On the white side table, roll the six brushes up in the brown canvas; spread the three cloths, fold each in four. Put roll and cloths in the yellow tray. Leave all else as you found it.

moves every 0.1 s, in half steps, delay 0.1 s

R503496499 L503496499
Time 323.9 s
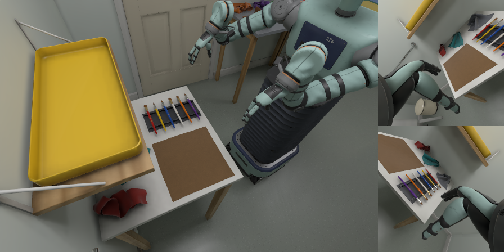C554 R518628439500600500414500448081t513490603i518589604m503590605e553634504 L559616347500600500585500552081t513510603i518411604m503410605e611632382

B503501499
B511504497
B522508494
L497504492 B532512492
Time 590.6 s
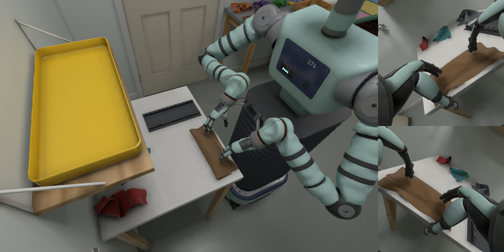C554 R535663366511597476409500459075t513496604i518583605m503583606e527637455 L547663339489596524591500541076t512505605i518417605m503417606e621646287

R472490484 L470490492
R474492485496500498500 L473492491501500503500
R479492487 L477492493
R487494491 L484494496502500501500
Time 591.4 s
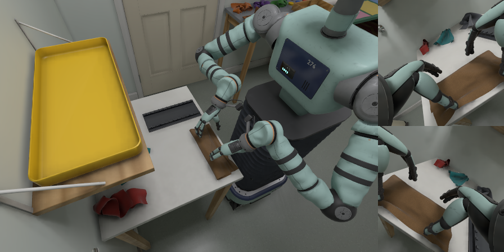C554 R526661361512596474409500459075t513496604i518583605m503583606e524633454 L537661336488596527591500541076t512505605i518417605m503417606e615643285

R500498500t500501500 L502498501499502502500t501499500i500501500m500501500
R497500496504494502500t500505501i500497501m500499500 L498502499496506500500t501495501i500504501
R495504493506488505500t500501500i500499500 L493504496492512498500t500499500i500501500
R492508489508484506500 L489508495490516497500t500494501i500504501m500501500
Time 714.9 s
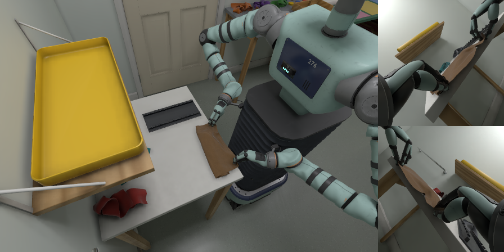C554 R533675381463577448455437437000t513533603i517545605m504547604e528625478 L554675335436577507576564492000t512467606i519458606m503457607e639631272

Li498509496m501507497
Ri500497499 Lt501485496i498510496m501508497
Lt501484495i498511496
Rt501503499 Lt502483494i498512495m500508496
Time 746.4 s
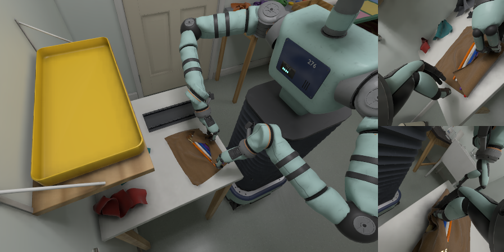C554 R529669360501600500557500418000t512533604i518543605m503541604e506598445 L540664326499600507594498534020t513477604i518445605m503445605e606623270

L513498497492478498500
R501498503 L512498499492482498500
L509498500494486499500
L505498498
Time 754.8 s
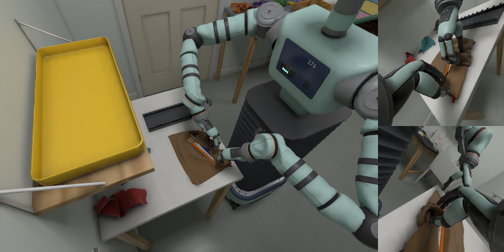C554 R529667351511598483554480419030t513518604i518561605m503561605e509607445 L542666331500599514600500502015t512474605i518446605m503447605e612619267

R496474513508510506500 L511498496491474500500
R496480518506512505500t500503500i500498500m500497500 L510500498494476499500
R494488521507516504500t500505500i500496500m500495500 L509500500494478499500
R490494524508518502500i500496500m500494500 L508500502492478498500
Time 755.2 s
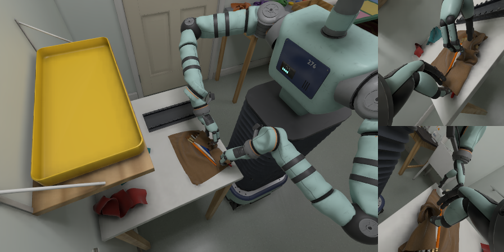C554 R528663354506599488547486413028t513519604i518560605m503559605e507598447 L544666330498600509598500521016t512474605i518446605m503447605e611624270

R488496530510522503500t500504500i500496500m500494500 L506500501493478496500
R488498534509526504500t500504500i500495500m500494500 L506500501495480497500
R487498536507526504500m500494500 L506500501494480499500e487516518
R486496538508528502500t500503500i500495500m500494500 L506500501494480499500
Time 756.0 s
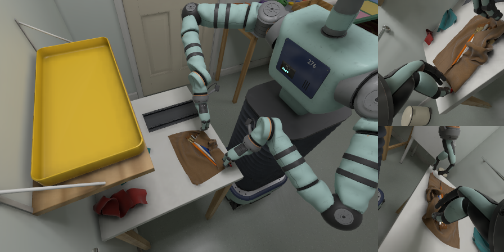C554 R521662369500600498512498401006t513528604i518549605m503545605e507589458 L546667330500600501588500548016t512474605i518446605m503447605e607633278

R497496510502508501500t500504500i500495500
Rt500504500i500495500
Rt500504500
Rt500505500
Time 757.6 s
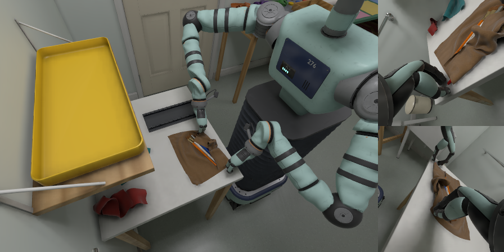C554 R520673370500600500507500400000t512535604i518541605m503539605e508597459 L549674327500600500582500558015t512475605i518447605m503447605e612637280

Rt502513495 L499498506
R502500501t502513495i498491496m500495498 L496498509t501500500
Ri498491496 L495498511
R502500501 L495498511
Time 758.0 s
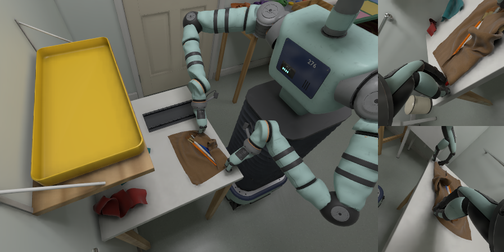C554 R520674370500600500507500400000t512536604i518540605m504538605e509597459 L548674329500600500582500558015t512474604i518447605m503447605e611638281

L496498509e487498504
L496498507500500500500
L497498505
Lt501501500
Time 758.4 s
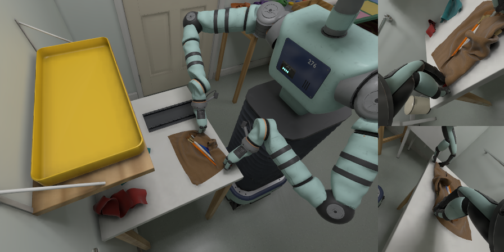C554 R520674370500600500507500400000t512536604i518540605m503538605e509598459 L547674330500600500582500558015t512474604i518447605m503447605e609639282

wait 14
Lt500500501
hold
hold
hold
Lt499501500
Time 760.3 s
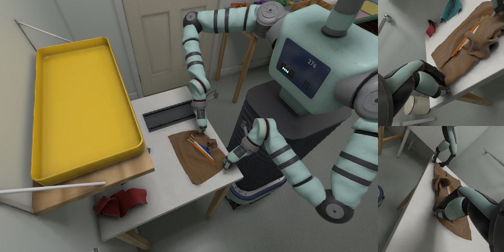C554 R520674370500600500507500400000t512536604i518540605m503538605e509598459 L547674331500600500582500558015t513474605i518447605m503447605e608639283

hold
hold
hold
hold
Lt499501499
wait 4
Lt501500500m500501500
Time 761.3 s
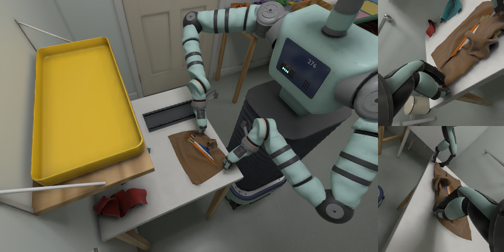C554 R520674370500600500507500400000t512536604i518540605m503538605e509598459 L547674331500600500582500558016t512475604i518447605m503447605e608639283

Lt501496500i500504500m500505500
hold
Lm500505500
Lt500497500i500504500m500505500
Lt500497500i500504500m500505500
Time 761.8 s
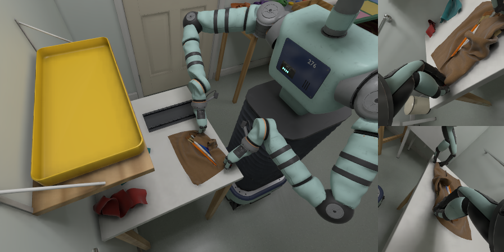C554 R520674370500600500507500400000t512536604i518540605m503538605e509598459 L547674331500600500582500558008t513471604i518451605m503452605e608639283

Lm500505500
Lt500502500i500504500m500500499
Li500505500
Lt500499500i499502500m500502499
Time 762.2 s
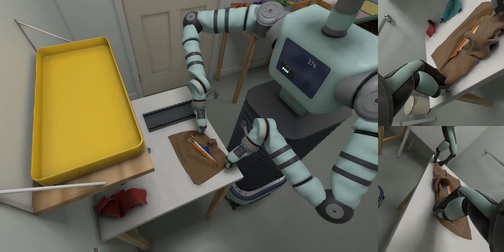C554 R520674370500600500507500400000t512536604i518540605m503538605e509598459 L547674331500600500582500558005t513472604i518454605m503455605e608639283

Lt501490498i499504498m500504499
L502498501t501482494i499508495m500507498
Lt502478492i499512494m501507497
Lt501485494i499508496m501505498
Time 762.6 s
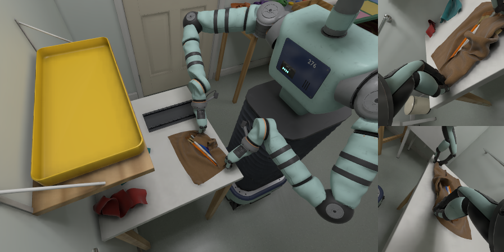C554 R520674370500600500507500400000t512536604i518540605m503538605e509598459 L547674331500600500582500558000t513468604i518457604m503458604e608639283

Lt501495498i499502499m500503499
R500500500 Lt501496499
Lt501498500i500501500m500502499
hold
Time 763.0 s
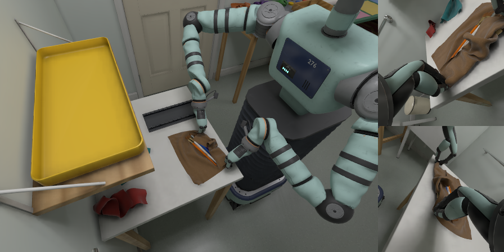C554 R520674370500600500507500400000t512536604i518540605m503538605e509598459 L547673331500600500582500558000t513466603i517457604m503458605e608639283

hold
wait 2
L503502499
L505502494
L507502490
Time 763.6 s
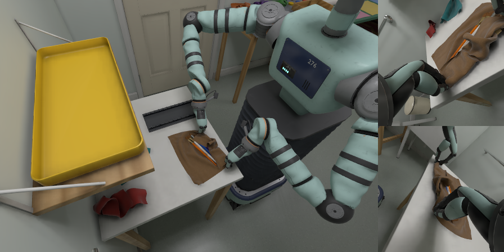C554 R520674370500600500507500400000t512536604i518540605m503538605e509598459 L547673330500600500582500558000t513466603i518457604m504457605e608639283

L508500488
L508500488
L508500488
L507500490t499497499i500503499m500501500
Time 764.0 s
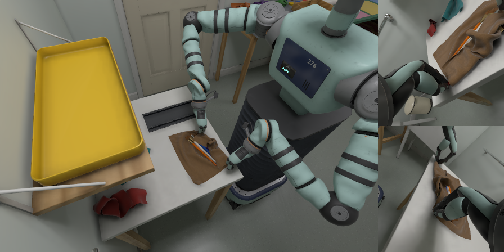C554 R520674370500600500507500400000t512536604i518540605m503538605e509598459 L548673329500600500582500557000t515465603i518456605m504459604e610638281

L507500490
L508500488m500501500
L508500488
L507500490
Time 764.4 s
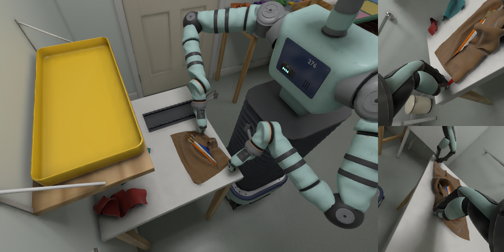C554 R520674370500600500507500400000t512536604i518540605m503538605e509598459 L550673326500600500582500557000t514465603i518456605m504459604e612637279

L507500490
L507500490
L508500488
R502500501 L508498488
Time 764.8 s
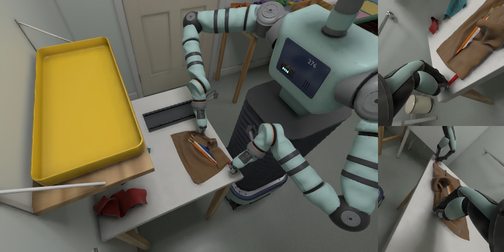C554 R520674370500600500507500400000t512536604i518540605m503538605e509598459 L551673324500600500582500557000t514465603i518456605m504460604e614635277

L507498490
L506498492i499504499m500501500
L506496492t500496498
L505496494t500495498i499505498m500502499
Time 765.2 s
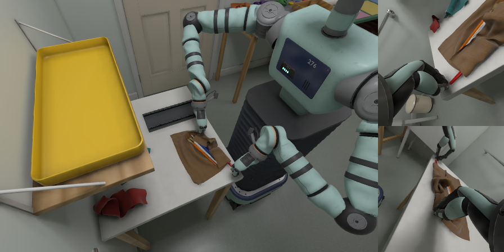C554 R520674370500600500507500400000t512536604i518540605m503538605e509598459 L552673322500600500582500558000t514465603i518456605m504460604e616634275

Lt500493498i500506498
Lt500492497i500507497
Lt501491497m500502499
R502498501 Lt501490497i499508497
Lt501490496i499508497m500503499
Lt501489495i499509496m500503498
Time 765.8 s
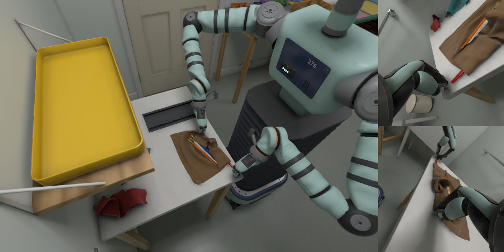C554 R520674370500600500507500400000t512536604i518540605m503538605e509598459 L553673321500600500582500558000t513464603i518457605m503461604e617633275

Lt501488494i499510495
Lt501488494m501503498
Lt500496498i499504498m501500500
Lt500503500i499500500m500498501
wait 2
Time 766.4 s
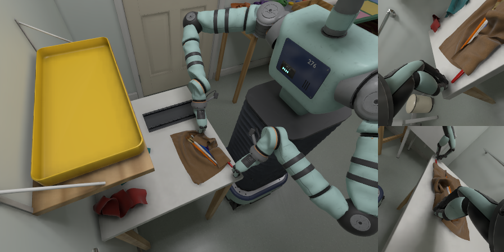C554 R520674370500600500507500400000t512536604i518540605m503538605e509598459 L553673321500600500582500558000t513464603i519457605m504460604e617633275

hold
hold
Lt500499500
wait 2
Li499502500
Lt500498500
Li499503499
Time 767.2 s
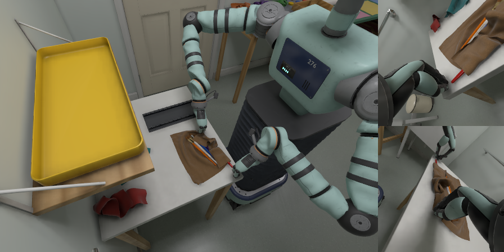C554 R520674370500600500507500400000t512536604i518540605m503538605e509598459 L553673321500600500582500558000t513466603i518457605m503460604e617633275

hold
hold
hold
Li500502499
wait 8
L501492503
L500486504t500503501i500497501m500495501
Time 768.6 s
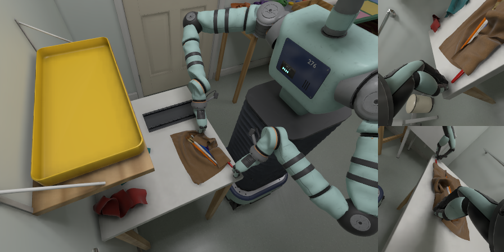C554 R520674370500600500507500400000t512536604i518540605m503538605e509598459 L553673321500600500582500558000t513465603i518457605m503459605e617633275

L499484506500498500500t500508501i500491501m500490501
L498482508t500511501i500486500m500487500
L497482510502498501500i500490500m500489500
L496484512
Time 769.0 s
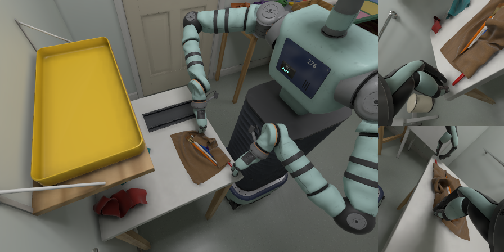C554 R520674370500600500507500400000t512536604i518540605m503538605e509598459 L552670323500600500581500558012t512473604i518448606m503449605e615634276

L495488515
L493490519
L492492521
L492494516
